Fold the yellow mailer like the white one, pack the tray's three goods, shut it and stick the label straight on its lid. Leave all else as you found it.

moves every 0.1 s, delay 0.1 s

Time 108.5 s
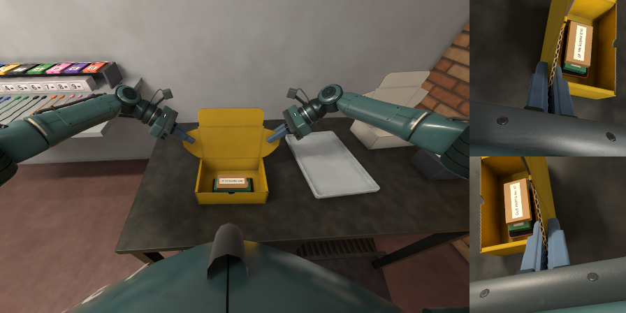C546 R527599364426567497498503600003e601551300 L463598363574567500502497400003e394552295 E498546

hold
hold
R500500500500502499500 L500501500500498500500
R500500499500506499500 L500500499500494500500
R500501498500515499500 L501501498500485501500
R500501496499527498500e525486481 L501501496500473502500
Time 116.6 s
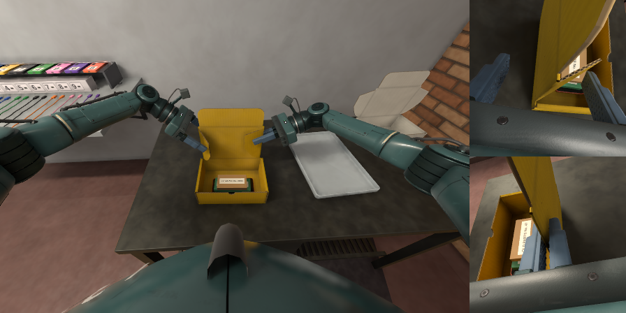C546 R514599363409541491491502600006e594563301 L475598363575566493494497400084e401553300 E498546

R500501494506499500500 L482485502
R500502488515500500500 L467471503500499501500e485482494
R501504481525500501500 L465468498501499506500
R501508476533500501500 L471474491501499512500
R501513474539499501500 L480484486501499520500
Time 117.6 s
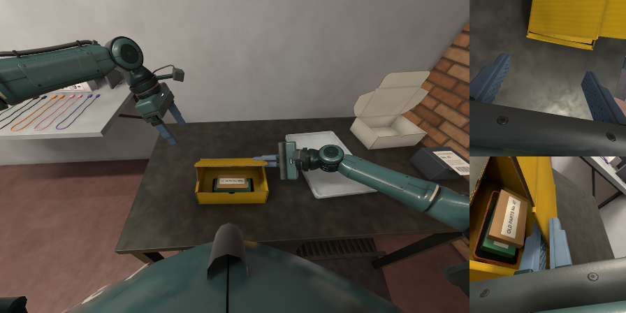C546 R514607346409531526492423564006e613574277 L456582352527596498500498400084e393530295 E498546

R501502500 L515497483501499520500e524477511
L530500483500499512500
L543503487
L551506491
L554507493e541501518
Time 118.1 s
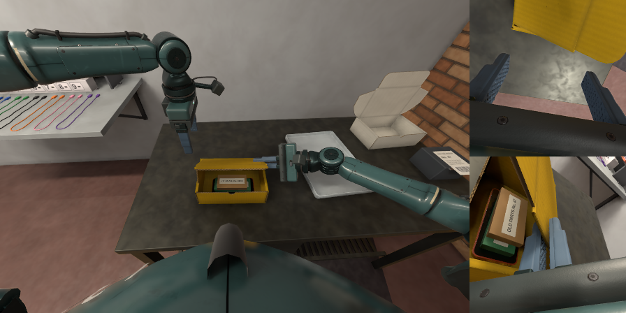C546 R514607346409531526491422562006e613575276 L471582344500600500503500400084e407520301 E498546

L555508494500500500500e544499515
L555508494e545501513
L550507494e542504510
L530504496
L510501499
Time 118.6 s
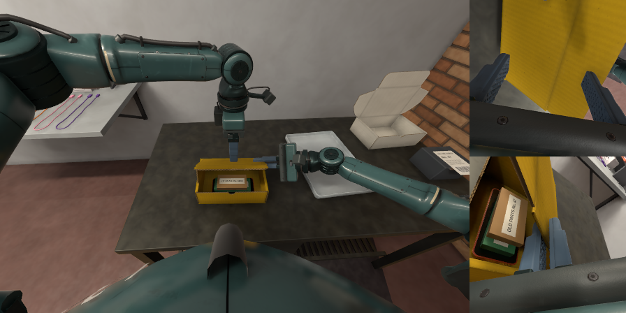C546 R514607346409531526491422562006e613575276 L499585340500600500503500400084e430521309 E498546

hold
hold
L498508494
L497516488500501500500
L498521487
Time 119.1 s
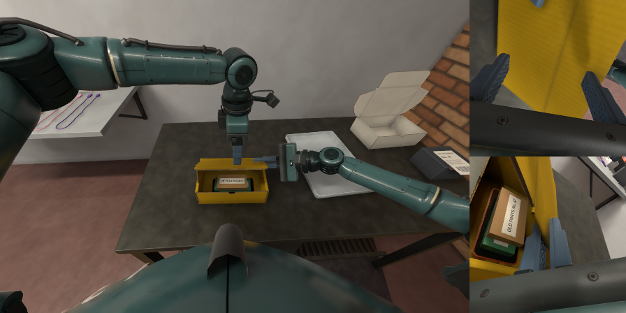C546 R515607346408531526491422562006e613575276 L499589338500600500502500400084e431523310 E498546

L500522490
L500525495502500500500
L499526500506500500500e499506501
L499525507508500500500e502504501
L499522512509500501500
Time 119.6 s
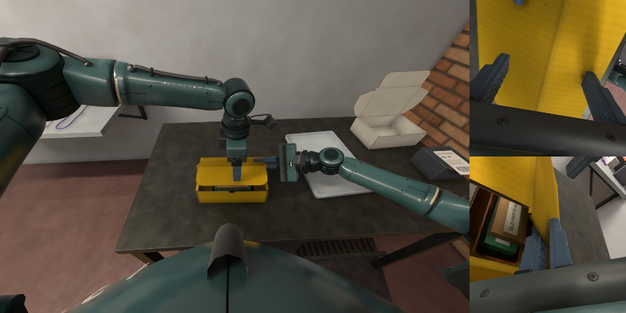C546 R515608346409532526491422562006e613575276 L499600335500600505502505400085e430526310 E498546

R499500498502499501500 L499520515510500501500
R499502496505499501500 L499517515509500500500
R499504495508499501500 L499515511507500500500
R499506494510499501500 L500513507506500500500
R499508493512499501500 L500512504506500500500
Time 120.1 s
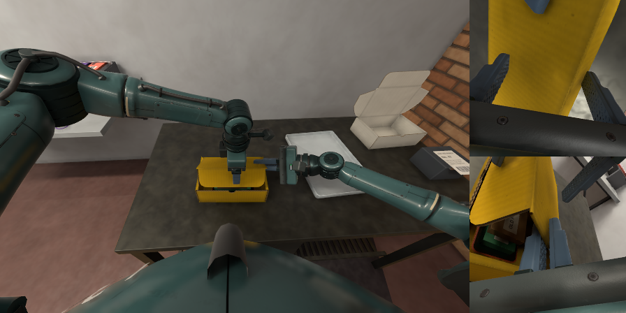C546 R515609345409529530491416554006e613577274 L499609340500598518502518402085e432529311 E498546

R499509493513499501500 L500510502506500500500
R499509493512498501500e492521483 L500506500506500500500
R499509494511498500500e491521484 L500502499506500500500
R499507495507499500500e494514489
Re497506496 L500499500
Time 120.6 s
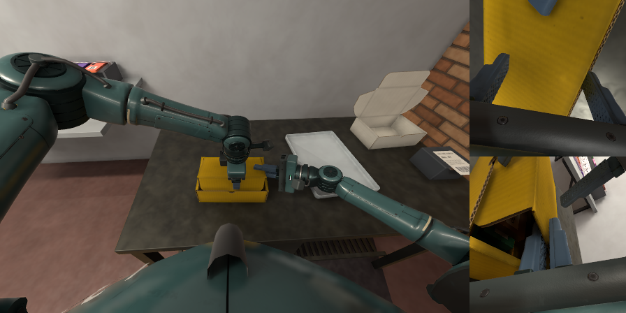C546 R515613343409521535492407535006e610587266 L499613339500596527501527404085e432530311 E498546

L498497492501499500500
L496496481
R500502499500499499500 L496496474e495490498
R500502499 L497497474
L498499484
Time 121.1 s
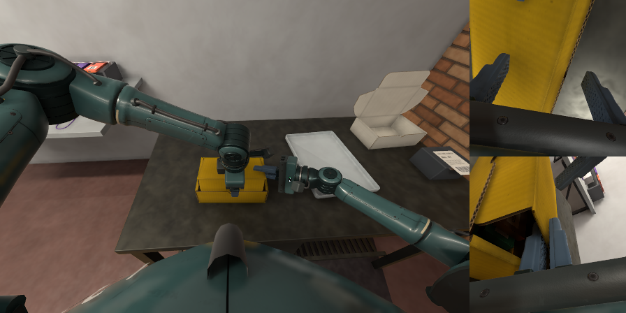C546 R515613343408520535492406534006e609588265 L498612331500596528502528404084e430528310 E498546

hold
hold
hold
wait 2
L501500500
hold
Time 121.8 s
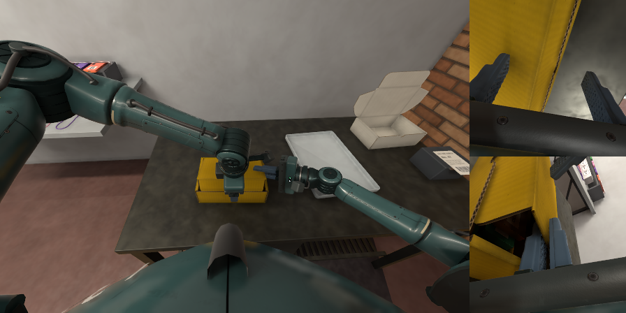C546 R515613343408520535492406534006e609588265 L497612328500596527502527404084e430527310 E498546

hold
hold
R500502499500499499523 L500502501500501500500
L500503502500502500500
L500502501
R504499499
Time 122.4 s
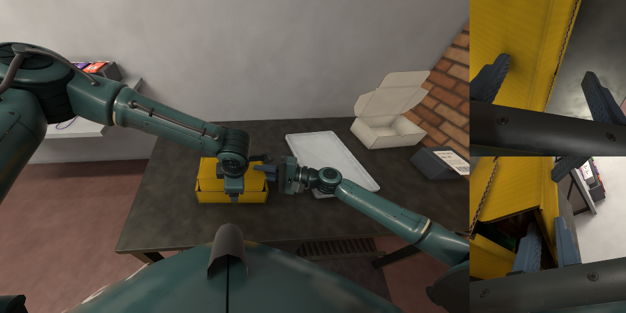C546 R515614342408521534491406534022e609588265 L498612328500596527501527404084e430527310 E498546

R522497497e506502484
R543496494500501501500e510503470
R554495492501504500500e512501463
R555493494501507499500e511499461 L500501500
R554490496502513498500e511496459 L500505498
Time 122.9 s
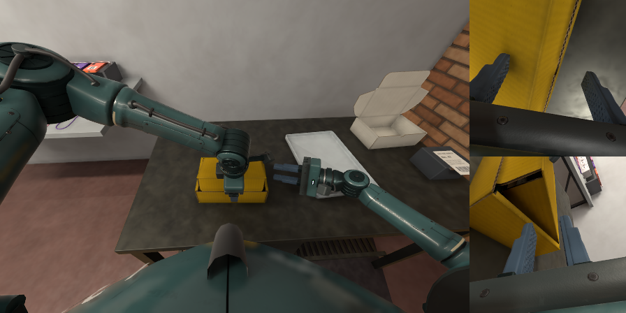C546 R534611340410521538492406534029e613588254 L498612328500596528501528404084e430527310 E498546

R554487498503518497500e511492457 L500509497
R555485498503520496500e510489458 L500514496
R556485499503520497500e510484461 L500517496
R556486499503520497500e504488463 L500517496
R557487499503520497500e498494464 L500515498
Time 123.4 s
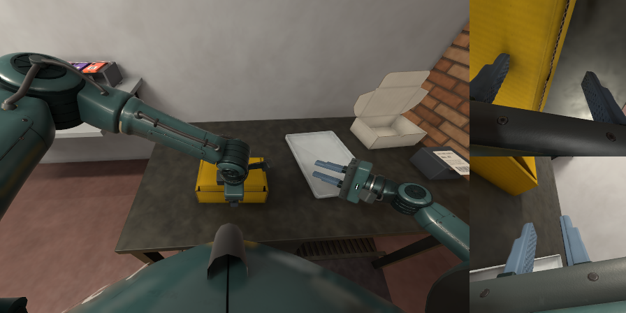C546 R564604338429524566497405531029e620583231 L498619327500596528500528404084e431530311 E498546

R558489498503521497500 L500513499
R559492498503521497500 L500511499
R559494499503521497500e495496476 L500506500
R560496499503521497500e496495480
R560499499503521496500e495498484
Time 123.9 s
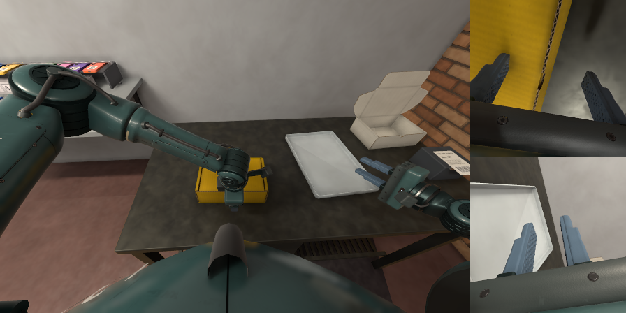C546 R596599337460523589502403526029e618579215 L498623327500596528501528404084e432534312 E498546

R560501498503520496500e495500488
R560502498503520497500e496501492
R560504499503520497500e497502496
R559505498503520496500e499502500
R559505498503520496500e501500503
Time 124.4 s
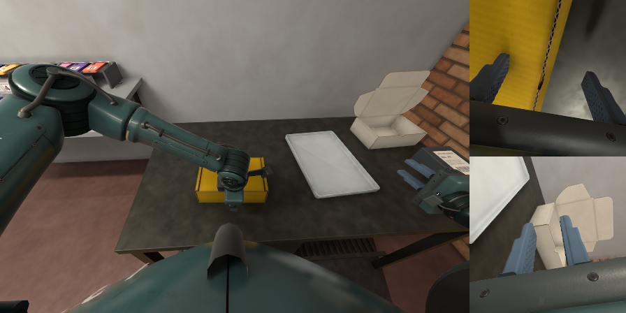C546 R629600336498519598504402519029e616579209 L498623326500596528501528404084e432534311 E498546

R560506497503520497500e503499507
R555506497503519497500e504499509
R533504498502512498500e504499506
R511500499e502498502
R501500500e502497500
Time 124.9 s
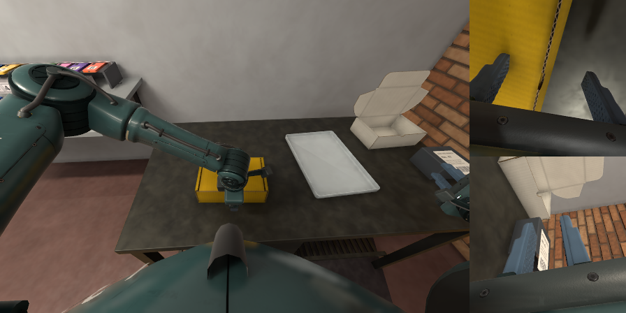C546 R654602335527513595504401513029e616580212 L498623326500596528501528404084e432534311 E498546

Re501498500
Re501499500
Re500499500
Re500500500
Re500500500
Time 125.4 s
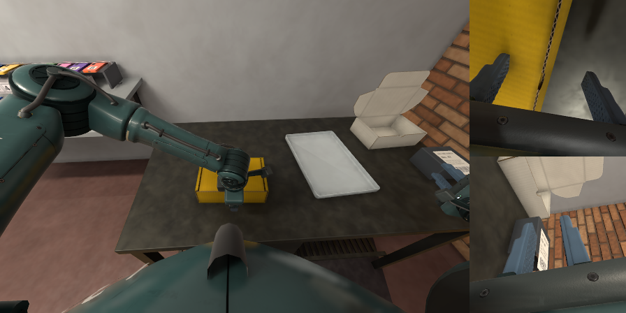C546 R654602335527513595504401513029e617580212 L498624326500596528501528404084e432534311 E498546

Re500500500
hold
hold
L500503500
L500505500
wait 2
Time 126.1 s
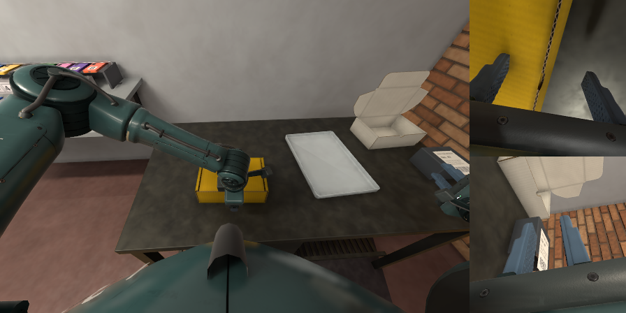C546 R654602335527513595504401513029e617580212 L498624327500596529501529404084e433534312 E498546

L494480502497500500460
L485458506496500500460
L468457513493500500460
L453472518489500500460
L445480521488500500460e453490482
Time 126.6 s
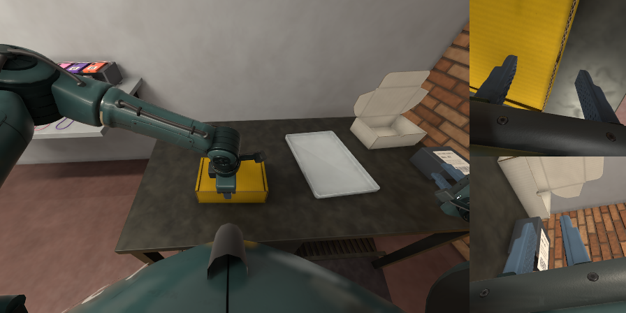C546 R654602335527513595504401513029e617580212 L490611329500597523501523403064e422527309 E498546

L444482521488500500460
L445482521488501501460
L445482521488501501463
L445482521488500500500
L449483519489500500500e487498491
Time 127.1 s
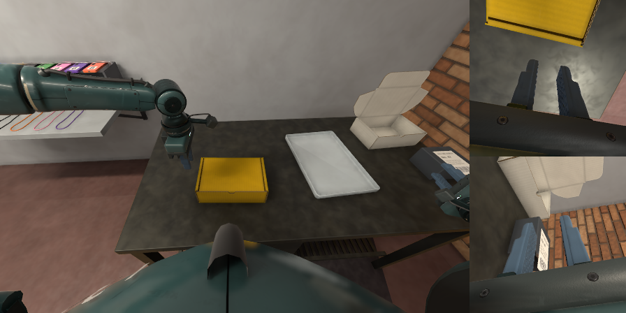C546 R654602335527514595504401513029e617580212 L457599342500600498500498400014e398525298 E498546

L469490511493500501500e495498496
L490496504e499499499
hold
hold
hold
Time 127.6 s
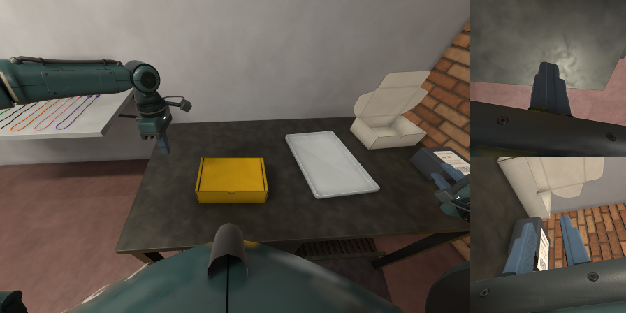C546 R654602335527514595504401513029e616581212 L445595346500599489501489401000e397525297 E498546

B500497500
B500492500
B500486500
B501481500
B501476500
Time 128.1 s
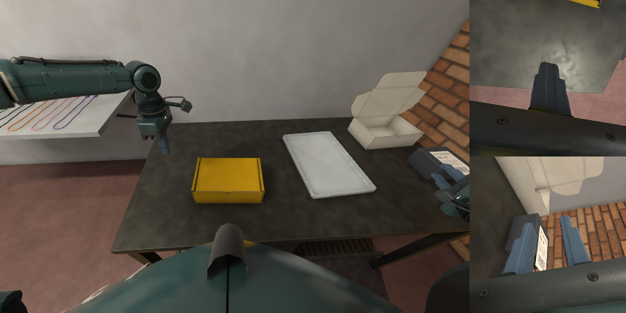C546 R654602335527514595504401513029e616581212 L446595346500599489501489401000e397525297 E498546

B501472500
B501469500
B501467500
B501465500
B501465500
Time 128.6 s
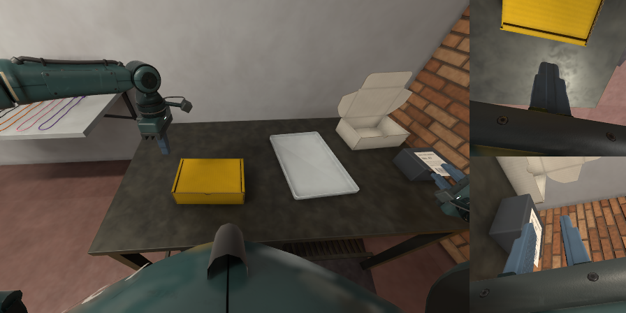C546 R654602335527514595504401513029e615581212 L446595346500599489501489401000e395525297 E498546

B501465500
B501467500
B501469500
B501473499
B501477499
